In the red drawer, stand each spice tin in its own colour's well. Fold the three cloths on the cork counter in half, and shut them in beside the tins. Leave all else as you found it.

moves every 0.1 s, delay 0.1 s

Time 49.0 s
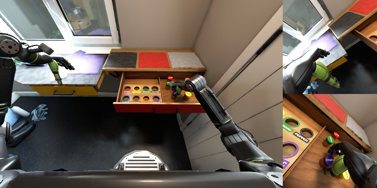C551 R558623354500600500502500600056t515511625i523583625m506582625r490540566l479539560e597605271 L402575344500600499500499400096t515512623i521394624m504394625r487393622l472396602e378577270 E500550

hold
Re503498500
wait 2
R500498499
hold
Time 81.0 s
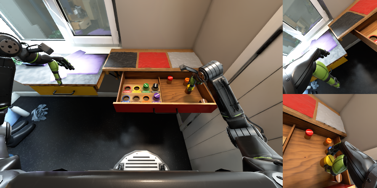C551 R572603352500600501543500590033t515521624i524567625m506570625r490542556l478542551e598598279 L402575344500600499500499400096t515512623i521394624m504394625r487393622l472396602e378577270 E500550

R468497506500492500500t501516496
R467499506500490500500
R467499507500490500500t500514497i499494498m500493498
R465498507500490500500t500511498i500495499m500494499
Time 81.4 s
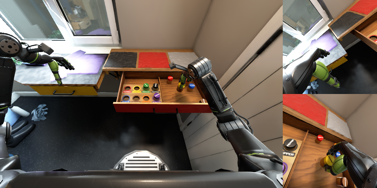C551 R558603355500600500531500595032t515521624i524567625m506570625r490543556l478542551e591598285 L402575344500600499500499400096t515512623i521394624m504394625r487393622l472396602e378576270 E500550

R463498507501490500500
R463499507501490500500m500494498
R463499507500491501500
R462498508500491501500
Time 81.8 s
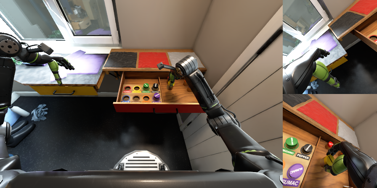C551 R542603359500600500517500599033t515521624i524567625m506571625r490543556l478542551e582597291 L402575344500600499500499400096t515512623i521394624m504394625r487393622l472396602e378576269 E500550

R463499508500490500500
R463499507501490500500e481494512
R463498507501491501500
R463498507500491501500
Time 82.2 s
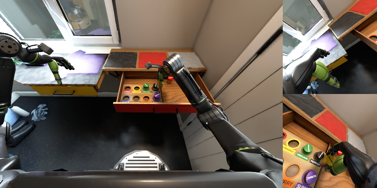C551 R526602363500600500503500600033t515521624i524567625m506571625r490543556l478542551e573595297 L402575344500600499500499400096t515512623i521394624m504394625r487393622l472396602e378576269 E500550

R464498507500490500500
R464499507501490500500e485486512
R465499507501490500500t501512498m500493498e487484512
R467499506500491500500t501514497i499494498e483488510
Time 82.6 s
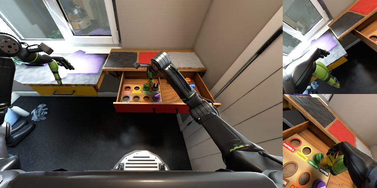C551 R510603366500600500489500599033t515521624i524567625m506570625r490543556l478542551e565590302 L402575344500600499500499400096t515512623i521394624m504394625r487393622l472396602e378576269 E500550

R468499506500491501500t501516497i498493498m500492497
R468502506501493501500m500491497
R470507506501495500500
R478515504500497500500t501514497i499494499m500493498
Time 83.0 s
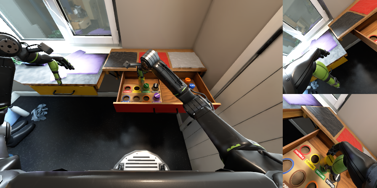C551 R495603369500600500477500597032t515521624i524567625m506570625r490543556l478542551e556587304 L403575344500600499500499400096t515512623i521394624m504394625r487393622l472396602e378576270 E500550

R489521502t501516496i499493498m500492497
R496522500t501514497i499494498
R500518499t500511498i500495499m500494498
R501508499
